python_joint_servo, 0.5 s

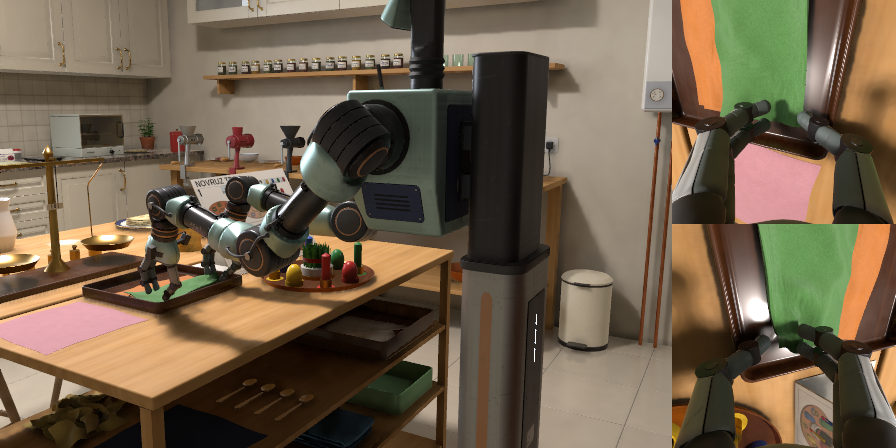R joints 42 -13 64 -5 -88 5, 685 -102 800, 31 12 -94, 95 0 31, 29, tips 0 -24 145, 12 22 146, -12 22 146. L joints 42 -13 64 -5 -87 5, 685 99 800, 31 -12 -94, -95 0 -31, 29, tips 0 24 145, 12 -22 146, -12 -23 146. Torso joints 627. Base. Camera -455 1127 1226, 52 -83 -18, -85 -53 0
right.servo_j([0.726, -0.227, 1.124, -0.091, -1.528, 0.092])
right.gripper.move(0.029)
right.move_thumb(0.000, -0.024, 0.145)
right.move_index(0.012, 0.022, 0.146)
right.move_middle(-0.012, 0.022, 0.146)
left.servo_j([0.728, -0.229, 1.119, -0.087, -1.525, 0.093])
left.gripper.move(0.029)
left.move_thumb(0.000, 0.024, 0.145)
left.move_index(0.012, -0.022, 0.146)
left.move_middle(-0.012, -0.023, 0.146)
torso.move(0.627)
base.move(0.000, 0.000, 0.000)

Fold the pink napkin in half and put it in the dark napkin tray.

right.servo_j([0.722, -0.230, 1.141, -0.095, -1.546, 0.089])
right.gripper.move(0.030)
right.move_thumb(0.000, -0.024, 0.146)
right.move_index(0.012, 0.024, 0.146)
right.move_middle(-0.012, 0.023, 0.147)
left.servo_j([0.722, -0.231, 1.139, -0.089, -1.539, 0.092])
left.gripper.move(0.030)
left.move_thumb(0.000, 0.025, 0.146)
left.move_index(0.012, -0.023, 0.147)
left.move_middle(-0.012, -0.023, 0.147)
